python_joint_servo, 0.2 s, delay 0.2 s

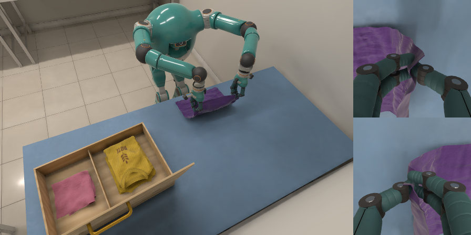R joints 125 49 -89 66 -79 82 43, 656 -133 142, 14 1 -99, -99 -1 -14, 0, tips 0 0 141, 12 2 143, -12 4 145. L joints 123 49 -85 67 100 -83 -136, 657 132 143, 15 -4 -99, 99 0 15, 0, tips 0 3 142, 12 -4 143, -12 -5 144. Torso joints 387. Base. Camera 1208 -562 1030, -50 28 -82, 42 91 5
right.servo_j([2.182, 0.851, -1.545, 1.158, -1.372, 1.438, 0.753])
right.gripper.move(0.000)
right.move_thumb(0.000, 0.000, 0.141)
right.move_index(0.012, 0.002, 0.143)
right.move_middle(-0.012, 0.004, 0.145)
left.servo_j([2.147, 0.861, -1.477, 1.161, 1.741, -1.451, -2.378])
left.gripper.move(0.000)
left.move_thumb(0.000, 0.003, 0.142)
left.move_index(0.012, -0.004, 0.143)
left.move_middle(-0.012, -0.005, 0.144)
torso.move(0.387)
base.move(0.000, 0.000, 0.000)

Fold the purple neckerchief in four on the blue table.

right.servo_j([2.179, 0.828, -1.543, 1.108, -1.377, 1.435, 0.726])
right.move_thumb(0.000, 0.020, 0.127)
right.move_index(0.012, -0.014, 0.134)
right.move_middle(-0.012, -0.014, 0.134)
left.servo_j([2.145, 0.836, -1.474, 1.107, 1.735, -1.453, -2.408])
left.move_thumb(0.000, -0.016, 0.129)
left.move_index(0.012, 0.012, 0.135)
left.move_middle(-0.012, 0.011, 0.135)
